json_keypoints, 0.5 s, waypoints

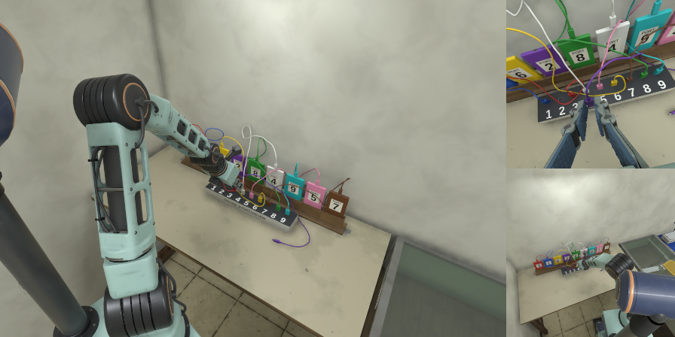R 515 262 146, 54 13 -83, 22 -98 -1, 15. Base. Camera -33 -328 865, 57 53 -62, 70 -71 3
{"arm": {"points": [450.2, 246.0, 246.1, 511.2, 278.7, 146.6, 518.8, 244.7, 146.2]}, "base": [0.0, 0.0, 0.000]}

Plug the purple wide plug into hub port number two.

{"arm": {"points": [450.6, 337.6, 195.8, 530.7, 370.5, 111.5, 536.8, 343.3, 111.3]}, "base": [0.0, 0.1, 0.000]}
